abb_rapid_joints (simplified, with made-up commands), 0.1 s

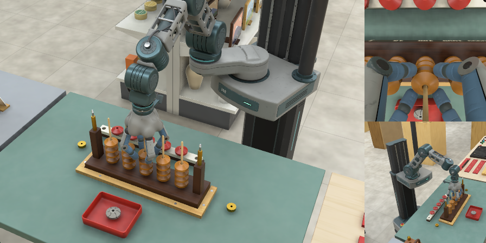R joints 34 -53 33 91 0 57 -46, 606 45 114, 0 0 -100, 43 90 0, 41, tips 0 -30 157, 30 0 157, 0 30 158, -31 0 157. Torso joints 590. Base. Camera 1262 828 1044, -56 -54 -62, -70 71 1
MoveAbsJ [34.1,-52.7,32.6,90.7,0.0,56.6,-46.0], v10, fine, tool0;
g_MoveTo 41.5;
Set_thumb [0.0,-30.4,157.3];
Set_index [30.0,0.0,157.5];
Set_middle [0.0,30.1,157.8];
Set_ring [-30.7,0.0,156.9];
Set_torso [589.9];
Set_base [0.0,0.0,0.0];

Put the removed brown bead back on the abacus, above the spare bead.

g_MoveTo 55.3;
Set_thumb [0.0,-37.1,157.4];
Set_index [37.9,0.0,157.6];
Set_middle [0.0,37.1,157.8];
Set_ring [-36.7,0.0,156.9];
